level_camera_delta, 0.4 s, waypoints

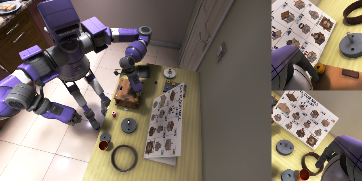R -276 623 253, 0 100 0, 98 0 -18, 28, tips 15 17 124, 15 76 125, 6 44 74, -10 40 66. L 8 812 510, 0 100 0, -59 0 81, 21, tips 15 -19 124, 15 -67 124, 6 -44 74, -10 -40 66. Base. Camera 1786, 1 83 55, 100 -1 0

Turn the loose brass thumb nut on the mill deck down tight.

R500500499t500500500m500500500r500500500 L504501479500500498505t500500500i499489501m500500499r500500500 B500500499
